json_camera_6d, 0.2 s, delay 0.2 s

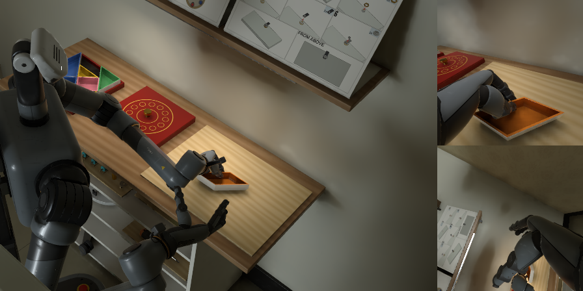R -42 127 1293, 13 -77 62, 91 35 24, 96, tips 17 -13 122, 29 106 123, 6 107 125, -18 107 121. L 5 94 1859, 44 60 67, 12 70 -71, 0, tips 16 -39 123, 24 -53 125, 6 -53 125, -13 -40 64. Base. Camera 1399, 12 -71 -69
{"right": {"position": [-0.042, 0.127, 1.293], "rotation": [0.404, -0.535, -0.743, 0.906, 0.346, 0.244], "gripper": 0.096, "thumb": [0.017, -0.013, 0.122], "index": [0.029, 0.106, 0.123], "middle": [0.006, 0.107, 0.125], "ring": [-0.018, 0.107, 0.121]}, "left": {"position": [0.005, 0.094, 1.859], "rotation": [0.891, -0.387, -0.235, 0.117, 0.698, -0.706], "gripper": 0.000, "thumb": [0.016, -0.039, 0.123], "index": [0.024, -0.053, 0.125], "middle": [0.006, -0.053, 0.125], "ring": [-0.013, -0.040, 0.064]}, "base": [0.000, 0.000, 0.000]}

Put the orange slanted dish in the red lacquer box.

{"right": {"position": [-0.043, 0.127, 1.293], "rotation": [0.403, -0.535, -0.743, 0.907, 0.345, 0.243], "gripper": 0.096, "thumb": [0.017, -0.013, 0.122], "index": [0.029, 0.106, 0.124], "middle": [0.006, 0.107, 0.125], "ring": [-0.018, 0.107, 0.121]}, "left": {"position": [0.011, 0.064, 1.831], "rotation": [0.893, -0.346, -0.286, 0.039, 0.693, -0.720], "gripper": 0.000, "thumb": [0.022, -0.071, 0.106], "index": [0.022, -0.034, 0.116], "middle": [0.006, -0.037, 0.115], "ring": [-0.013, -0.040, 0.059]}, "base": [0.000, 0.000, 0.000]}
